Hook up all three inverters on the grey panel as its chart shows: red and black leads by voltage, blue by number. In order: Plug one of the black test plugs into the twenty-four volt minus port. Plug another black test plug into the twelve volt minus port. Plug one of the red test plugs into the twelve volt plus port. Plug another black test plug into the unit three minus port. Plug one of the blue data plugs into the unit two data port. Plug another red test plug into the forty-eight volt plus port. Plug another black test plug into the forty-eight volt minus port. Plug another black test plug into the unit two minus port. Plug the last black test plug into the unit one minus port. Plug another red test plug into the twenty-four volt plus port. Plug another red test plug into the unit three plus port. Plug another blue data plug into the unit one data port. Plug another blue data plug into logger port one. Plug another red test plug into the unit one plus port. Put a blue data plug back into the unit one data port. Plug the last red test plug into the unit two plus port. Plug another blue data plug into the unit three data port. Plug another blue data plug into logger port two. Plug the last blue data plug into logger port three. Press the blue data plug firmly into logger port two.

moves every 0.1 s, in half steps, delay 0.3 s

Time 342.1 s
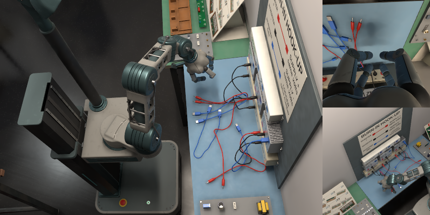C560 R499811463528595510557475579033t500474658i526500658m500526658r474500657e447718401

R488544486508412542500e578542512
R491540483512420538500e578544512
R492536490516432533500
R495526490514452523500
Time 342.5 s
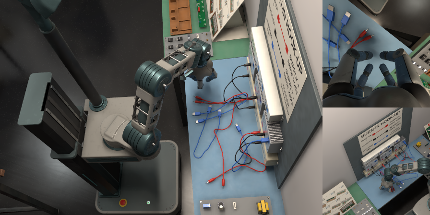C560 R494820461491599513502487599033t500474658i526500658m500526658r474500657e460724403

R498518493511470515500
R500510497506486508500
hold
hold
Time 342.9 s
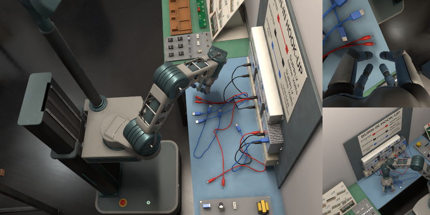C560 R492825459469594514468476592033t500474658i526500658m500526658r474500657e471731405

hold
hold
R508514480506508508500t500506500i494500500m500494500r505500500
R515530460509514517500
R520542448512518522500t500506500i494500500m500494500r505500500
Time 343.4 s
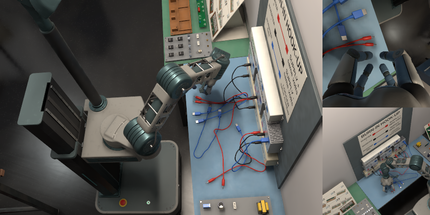C560 R492826459467593514467475591033t500474658i526500658m500526658r474500657e472731406

R518544454511516521500t500505500i494500500m500494500r505500500
R510538471506510514500r505500500
R505526488t500504498i494500498m500494498r505500498
R500514500t500501500i499500500m500499500r503500500
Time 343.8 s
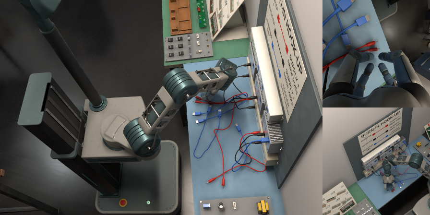C560 R495832452458588523479466592021t500480658i520500658m500521658r478500657e481737399

Rt500496500i504500500m500504500r497500500
R496502499
R493504499t500494500i506500500m500506500r494500500
R491506498t500495500i506500500m500505500r495500500
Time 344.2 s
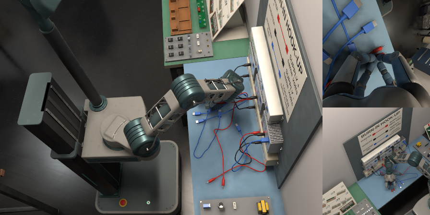C560 R496837449455586526483463592013t500484657i516500657m500516657r483500657e483740399

R491506498t500494500i506500500m500505500r494500500
R490506496t500490501i506500500m500506500r492500501
R488506495t500489501i506500500m500506500r490500501
R490508496t500488502r489500502
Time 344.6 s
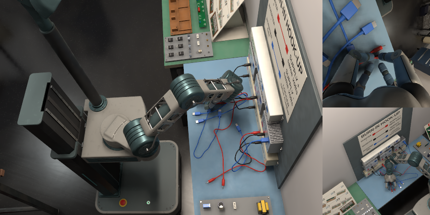C560 R495837449456586526483463592025t500479656i523500657m500523657r479500656e482739398

R491506498t500489502r490500502
R490500499t500489503r490500503
R486494503t500493503i499500500m500499500r493500503
R481496509t500506498i485500494m500485494r511500496
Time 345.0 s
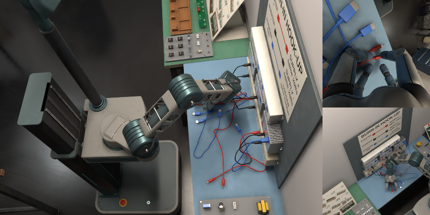C560 R493837449456586526483463591036t500474655i529500658m500529657r474500655e481738398

R478500515t500520491i469500484m500469484r530500485
R484506515t500530484i458500472m500459472r544500472
R492512509t500524486m500468476r535500476
R497512503t500488509i517500509m500517509r484500510
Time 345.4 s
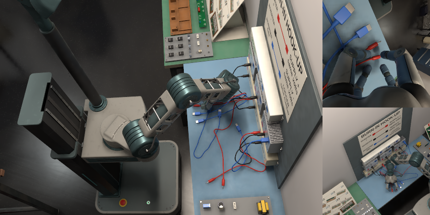C560 R490836450456586526483464592031t500472656i523500655m500522655r474500656e479737399

Rt500491506i504500503m500503503r496500504
R500502500t500499502i492500496m500491496r508500497
Rt500506497i479500486m500478485r522500486
R499504499i481500488m500481488r519500488
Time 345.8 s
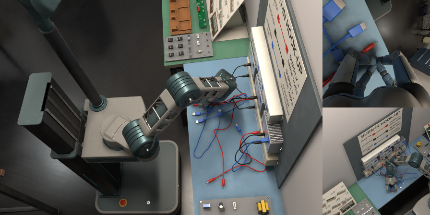C560 R489838452456586526483463591002t500489648i509500649m500510650r490500649e479737400

Rt500505498
Ri485500490m500485490
Rt500483508i517500507m500517507r483500507
hold
